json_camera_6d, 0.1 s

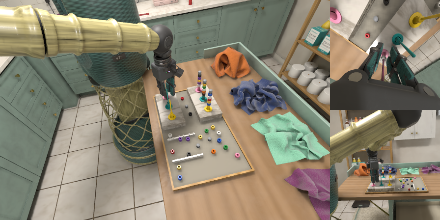R 9 -80 708, 11 65 75, -81 49 -31, 21. Camera 1383, -11 -66 -75
{"arm": {"position": [0.009, -0.080, 0.708], "rotation": [0.571, 0.573, -0.588, -0.813, 0.493, -0.309], "gripper": 0.021}}

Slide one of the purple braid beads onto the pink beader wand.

{"arm": {"position": [0.008, -0.084, 0.704], "rotation": [0.571, 0.573, -0.588, -0.813, 0.493, -0.309], "gripper": 0.029}}
